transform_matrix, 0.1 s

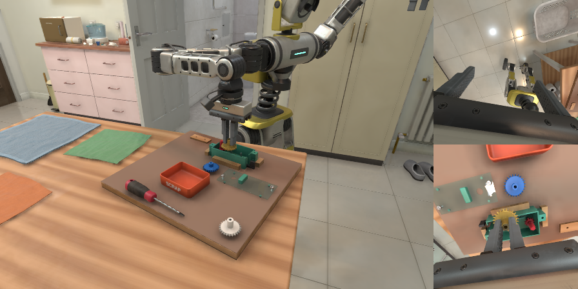R 221 -471 1038, 0 0 -100, -96 -27 0, 13. L 386 265 1376, 0 0 -100, 0 -100 0, 110. Base. Camera 733 -957 1400, -67 57 -47, 65 76 0
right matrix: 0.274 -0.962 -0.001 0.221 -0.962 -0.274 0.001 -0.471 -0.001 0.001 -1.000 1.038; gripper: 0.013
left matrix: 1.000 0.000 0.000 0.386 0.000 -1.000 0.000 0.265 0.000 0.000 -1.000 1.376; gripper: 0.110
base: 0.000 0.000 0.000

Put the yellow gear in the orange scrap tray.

right matrix: 0.266 -0.964 -0.001 0.214 -0.964 -0.266 0.000 -0.521 0.000 0.001 -1.000 1.037; gripper: 0.009
left matrix: 1.000 0.001 0.000 0.386 0.001 -1.000 0.000 0.265 0.000 0.000 -1.000 1.375
